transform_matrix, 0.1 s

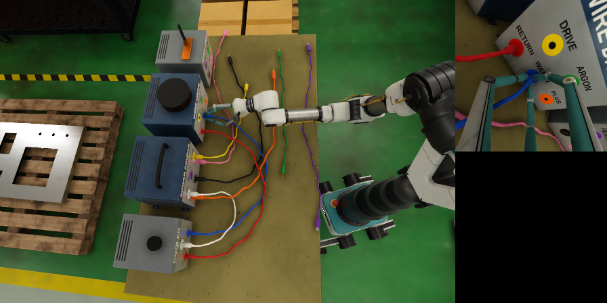R 606 -551 49, 88 -27 -38, -8 -89 45, 9, tips 0 -14 198, 9 5 197, -9 3 197. Base. Camera 541 16 1089, 2 -34 -94, -96 27 -12
matrix: 0.459 -0.082 0.884 0.606 0.365 -0.891 -0.272 -0.551 0.810 0.447 -0.379 0.049; gripper: 0.009; thumb: 0.000 -0.014 0.198; index: 0.009 0.005 0.197; middle: -0.009 0.003 0.197
base: 0.000 0.000 0.000

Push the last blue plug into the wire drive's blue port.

matrix: 0.457 -0.085 0.886 0.608 0.365 -0.890 -0.274 -0.552 0.811 0.449 -0.375 0.049; gripper: 0.006; thumb: 0.000 0.004 0.192; index: -0.010 -0.006 0.189; middle: 0.011 -0.006 0.189
